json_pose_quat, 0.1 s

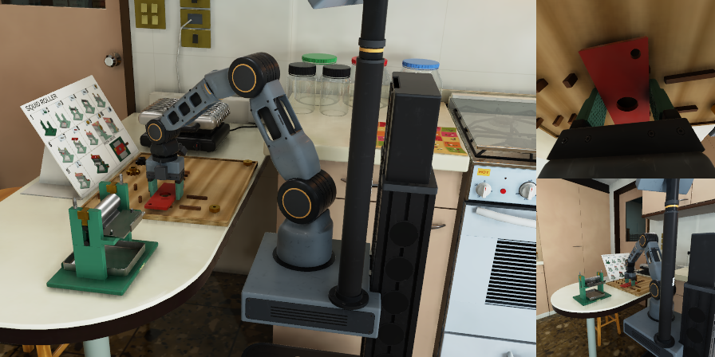R 472 -147 788, 0 0 -100, -100 -3 0, 64. Base. Camera -53 1248 1436, 15 -91 -38, -98 -18 2
{"arm": {"position": [0.472, -0.147, 0.788], "rotation": [0.000, -0.717, 0.697, 0.003], "gripper": 0.064}, "base": [0.000, 0.000, 0.000]}

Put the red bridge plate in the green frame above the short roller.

{"arm": {"position": [0.472, -0.147, 0.793], "gripper": 0.054}}
